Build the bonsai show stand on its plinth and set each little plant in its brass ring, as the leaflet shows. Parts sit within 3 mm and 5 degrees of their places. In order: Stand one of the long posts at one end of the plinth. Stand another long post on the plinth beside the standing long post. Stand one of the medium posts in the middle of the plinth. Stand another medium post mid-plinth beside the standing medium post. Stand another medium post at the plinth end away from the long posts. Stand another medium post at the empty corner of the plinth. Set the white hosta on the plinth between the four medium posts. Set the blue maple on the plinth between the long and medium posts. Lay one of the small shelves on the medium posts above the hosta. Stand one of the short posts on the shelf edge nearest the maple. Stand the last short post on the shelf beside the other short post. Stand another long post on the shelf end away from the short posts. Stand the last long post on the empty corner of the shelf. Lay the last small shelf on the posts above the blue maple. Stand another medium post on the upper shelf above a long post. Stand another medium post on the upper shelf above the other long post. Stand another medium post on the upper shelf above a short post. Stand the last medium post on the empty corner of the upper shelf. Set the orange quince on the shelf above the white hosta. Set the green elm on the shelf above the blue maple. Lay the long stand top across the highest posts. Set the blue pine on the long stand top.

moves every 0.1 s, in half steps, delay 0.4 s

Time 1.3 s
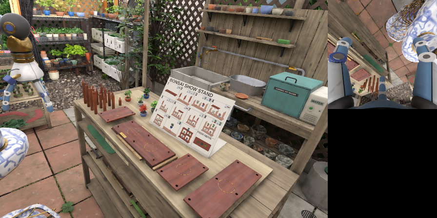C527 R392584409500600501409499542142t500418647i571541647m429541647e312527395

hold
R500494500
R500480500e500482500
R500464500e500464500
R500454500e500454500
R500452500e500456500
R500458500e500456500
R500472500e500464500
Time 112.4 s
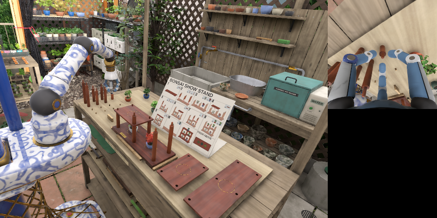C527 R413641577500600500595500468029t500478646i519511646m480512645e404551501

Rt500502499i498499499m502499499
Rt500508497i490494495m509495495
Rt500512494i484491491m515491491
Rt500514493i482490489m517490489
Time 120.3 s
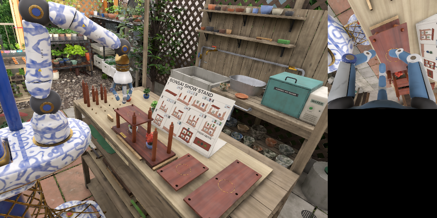C527 R450605479499600501599501485036t500474647i523513647m478513647e391511434

R402500595502496501500
R402500595502496501500
R403498596502496501500
R403500596502496501500
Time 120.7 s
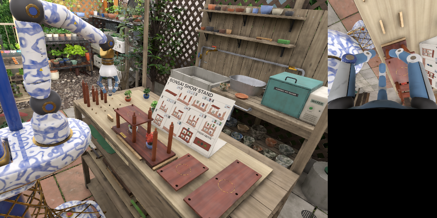C527 R429604497500600500599500487036t500474647i523513647m478513647e388511434

R403500596502496501500
R401500597502496501500
R403502594502496501500
R414504584502496501500
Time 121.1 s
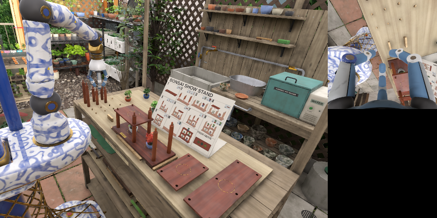C527 R409604516500600500599500490036t500474647i523513647m478513647e392512443

R430506569
R455512546e510518546
R478518523
R495516506
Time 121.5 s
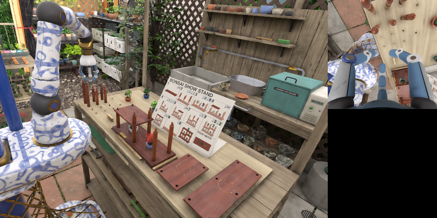C527 R390604534500600499600500493036t500474647i523513647m478513647e396516458

R499512502
R500506500
R500502500500498500500
hold
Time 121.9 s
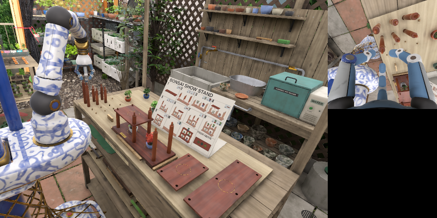C527 R384607540500600500600500493036t500474647i523513647m478513647e397519465

hold
R500512500t500502499i498499499m502499499
R501524498t500505498i493496497m507496497
R500534500t500501500i499499500m501500500
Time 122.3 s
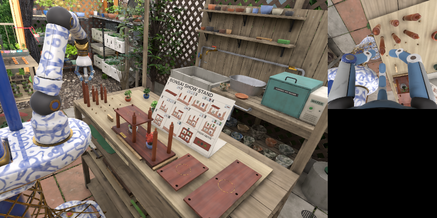C527 R384608541500600500600500494036t500474647i523513647m478513647e397519465

R500536500t500504499i495497498m505497498
R500538500t500499502i501501502m499501502
R501534498t500505501i496498501m504498501
R501522498t500507501i495498501m504498501
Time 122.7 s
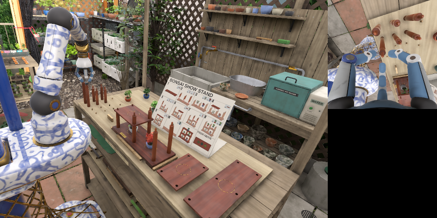C527 R384612541500600500600500494028t500477645i519511645m482511645e398519467

R500512500t500507497i492495496m508495496
Rt500502500i499499500m501499500
Rt500501500i499499500m501499500
Rt500506498i494497498m506497498
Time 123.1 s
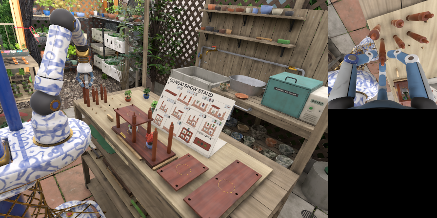C527 R384619540500600500600500494023t500481647i517510647m484510646e398521469

Rt500513494i485492492m515492492
R500498500t500516492i481489488m519489488
R500490500
R501480498t500514493
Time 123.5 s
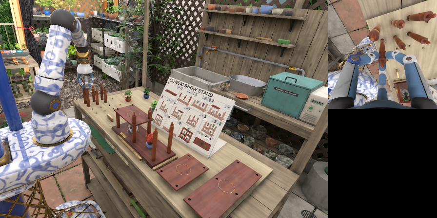C527 R384620541500600500600500494015t500485646i514508645m487508645e398521469

R507472492
R517466483
R536456465500498500500
R553448448
R569440433500496500500
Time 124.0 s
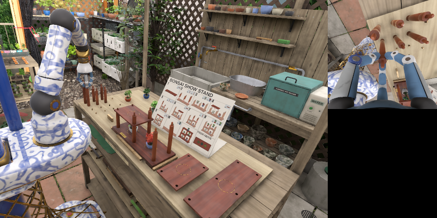C527 R384617540500600500600500494013t500486645i513507645m488507645e398520467

R578440425
R582444420498496499500
R585452417498494499500
R589466413497494500500
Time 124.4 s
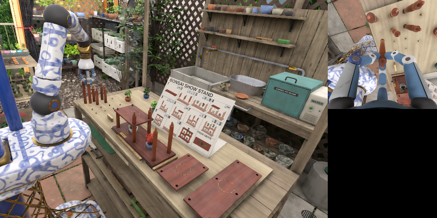C527 R392608532500600501600500495013t500486645i513507645m488507645e396514454

R591476413497494500500
R591474413
R589464413498496499500
R585452414497494497500
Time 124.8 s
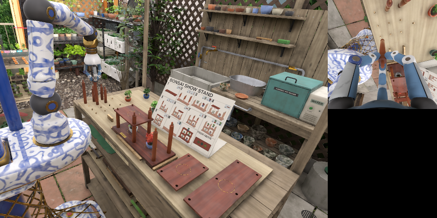C527 R409597516500600501600500499013t500486645i513507645m488507645e389511438

R582442420496494499500
R580434423497496500500
R574432429498496499500
R562440440
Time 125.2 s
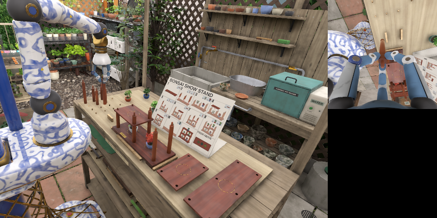C527 R428591498499600502600501502013t500486645i513507645m488507645e384511430

R546454456496498499500
R529482472
R515506486
R505514494
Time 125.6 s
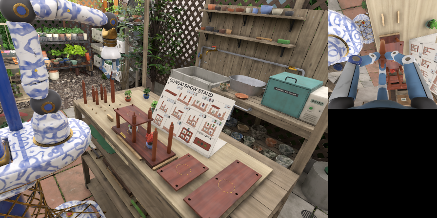C527 R442579484500600502600500506013t500486645i513507645m488507645e383511429

R501510498
hold
R500502500
hold
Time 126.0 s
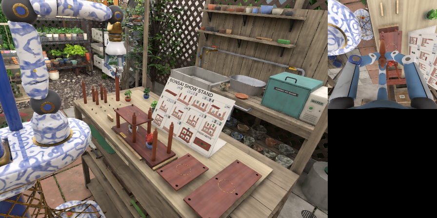C527 R449575478500600500600500507013t500486645i513507645m488507645e384511429

hold
hold
R496508505502500501500
R493518508
R494530510
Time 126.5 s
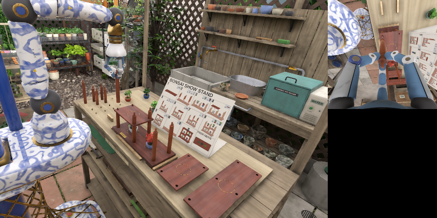C527 R449576478500600500600500507013t500486645i513507645m488507645e384511429

R495538509502500501500
R500538503
R503530497
R502522494
R501518496
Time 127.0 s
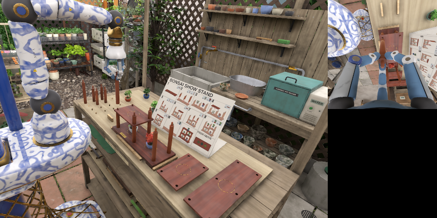C527 R448580479499600500600501507013t500486645i513507645m488507645e384511429

R501514498
R500510500
hold
hold
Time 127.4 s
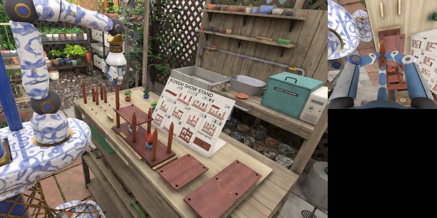C527 R448586479499600501600501506013t500486645i513507645m488507645e385511430

hold
R500500500t500510495i486492492m513492492
R500498500t500503499i495497498m505497498
Rt500499500i501500500m499500500
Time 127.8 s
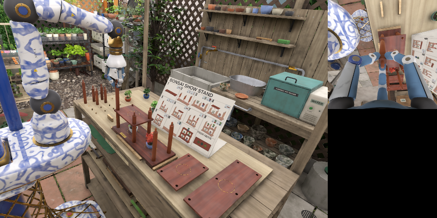C527 R448588479499600501600501506013t500486645i513507645m488507645e385511430

Rt500499500i501501500m499501500
Rt500499500i501501500m499501500
Rt500498500i502501500m498501500
Rt500494500i505503500m495503500
Rt500491500i507504500m492504500
Ri506504501m493504501
hold
R500498500t500498501i502501501
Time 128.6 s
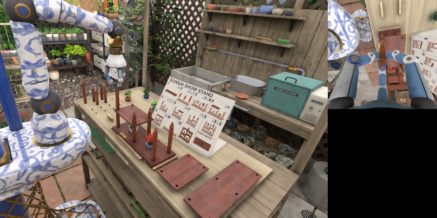C527 R448588479499600501600501507021t500482646i516509645m485509645e385511430

R500490500
R500480500
R492484501
R482496500499498502500
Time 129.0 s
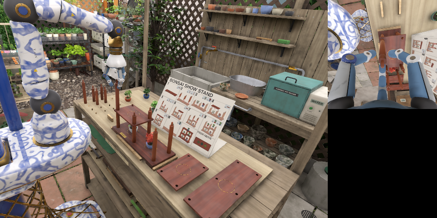C527 R448588479499600501600501507035t500474646i522513646m478513646e385511430

R454522505
R427548511500498500500i501501500
R406558530501496498500
R397556549500494500500
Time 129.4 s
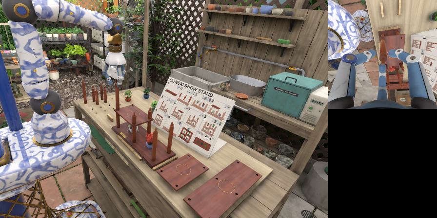C527 R446585479499600501600501507036t500474647i522513647m478513646e384511429

R399544571500494500500
R403532585502496501500
R409516599502496501500
R414506608502496501500
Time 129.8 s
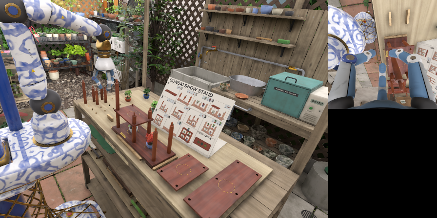C527 R431594483500600500600500509036t500474647i523513647m478513646e379512425

R418502614502494501500
R418500614
R419500612503496503500
R418500614504496501500
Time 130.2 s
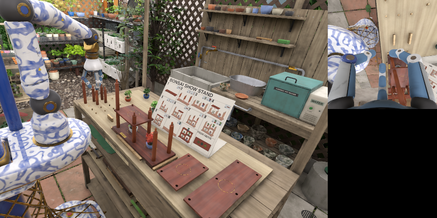C527 R409600503500600499599500513037t500474647i523513647m478513646e383511432

R419502615504494501500
R420504614
R427512603502496501500
R436520590
